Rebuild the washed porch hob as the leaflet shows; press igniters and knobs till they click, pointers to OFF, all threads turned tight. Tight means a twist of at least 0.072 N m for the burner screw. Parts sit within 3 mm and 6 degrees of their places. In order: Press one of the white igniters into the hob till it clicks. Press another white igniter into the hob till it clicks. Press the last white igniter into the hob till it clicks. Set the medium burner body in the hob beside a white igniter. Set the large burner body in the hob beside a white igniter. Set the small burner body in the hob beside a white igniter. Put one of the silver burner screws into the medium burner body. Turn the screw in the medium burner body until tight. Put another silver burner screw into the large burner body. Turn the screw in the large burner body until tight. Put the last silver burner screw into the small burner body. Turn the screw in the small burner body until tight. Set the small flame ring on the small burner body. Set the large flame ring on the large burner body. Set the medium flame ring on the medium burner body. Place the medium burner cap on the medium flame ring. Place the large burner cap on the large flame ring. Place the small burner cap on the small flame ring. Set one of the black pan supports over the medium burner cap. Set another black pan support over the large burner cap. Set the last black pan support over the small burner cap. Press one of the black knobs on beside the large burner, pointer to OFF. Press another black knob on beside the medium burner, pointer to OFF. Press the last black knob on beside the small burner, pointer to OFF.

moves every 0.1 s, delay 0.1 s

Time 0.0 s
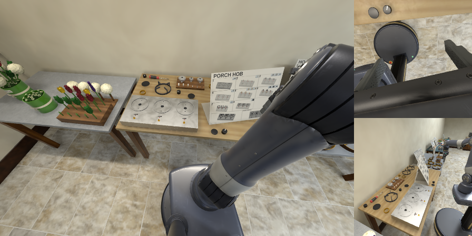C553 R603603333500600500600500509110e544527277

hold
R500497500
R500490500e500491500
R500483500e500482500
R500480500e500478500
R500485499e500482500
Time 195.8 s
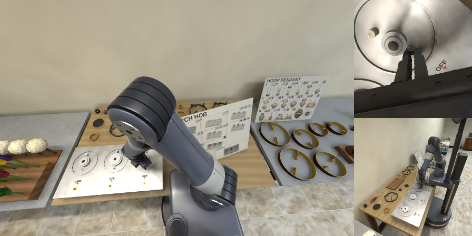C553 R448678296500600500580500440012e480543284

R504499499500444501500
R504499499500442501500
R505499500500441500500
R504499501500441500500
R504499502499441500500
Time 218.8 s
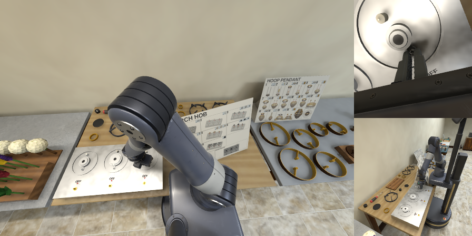C553 R448678296500600500588500452007e480542284

R500500500500510500500
R503500499500466500500
R504499499500445501500
R504499499500445501500
R503500500500465500500
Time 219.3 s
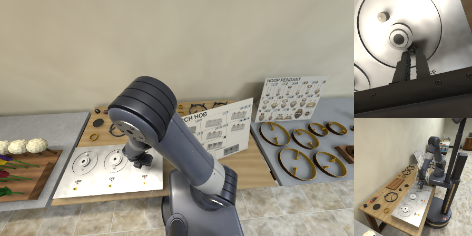C553 R449678296499600500600501498012e481542283

R501500500500488500500
hold
R501499500
R501499500500496500500
R502499500500476500500
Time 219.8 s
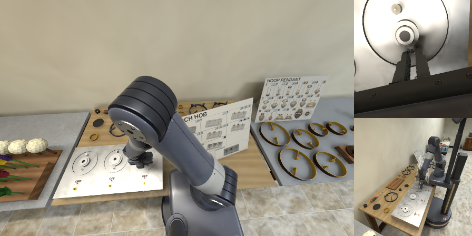C553 R449678296500600500599500511012e481542284

R504499501500453500500
R504500502500444500500
R503500502500450500496
R501500500500490500500
R500499499500534500500
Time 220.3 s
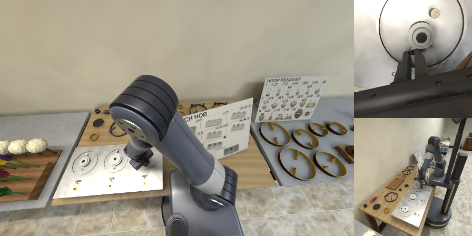C553 R450678296500600500570500572008e481542284

R499499498500555500497
R498499499500560500500
R498499499500560500500
R498499500500558500500
R498499501500560500500
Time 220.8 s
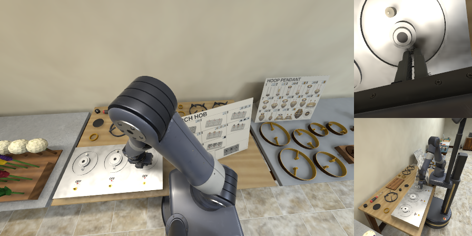C553 R448678296500600500596500472007e480542283

R498499501500551500505
R500499500500511500500
R502499499500466500500
R504500499500444501500
R504500499500440501500
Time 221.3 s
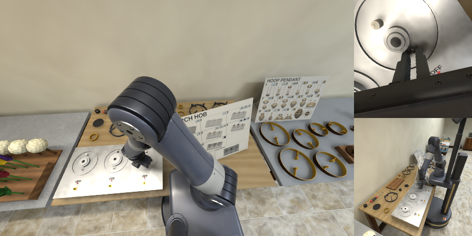C553 R448678296500600500597500477012e480542284

R505500500500440500500
R504499501500441500500
R504499502500441500500
R503500502500449500496
R501500500500490500500
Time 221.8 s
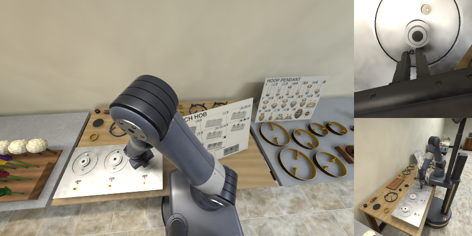C553 R450678296500600500567500574010e481542284

R499500498500534500500
R499500498500555500500
R498500499500558500497
R498500499500559500500
R498500500500559500500
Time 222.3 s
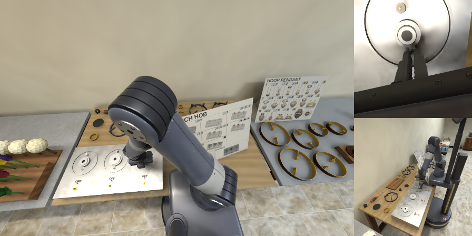C553 R448678296500600500600500495007e481542283

R498500501500559500500
R498499501500551500505
R500499500500510500500
R502500499500466501500
R504500499500445501500
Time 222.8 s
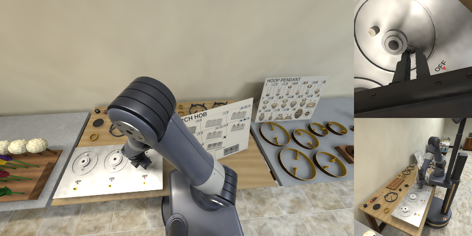C553 R448678296500600500590500456012e480542283

R505499500500441500500
R505499500500440500500
R504500500500441500500
R503500501500441500500
R503499502500448500496
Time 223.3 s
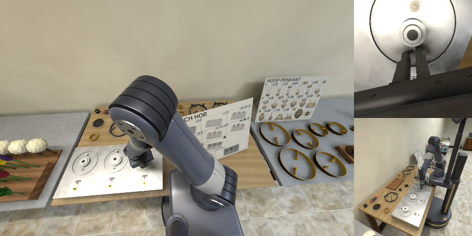C553 R449678296499600500579500561012e481542284

R502499501500489500500
R500499499500535500500
R498499498500556500500
R498499499500559500500
R498499500500560500500
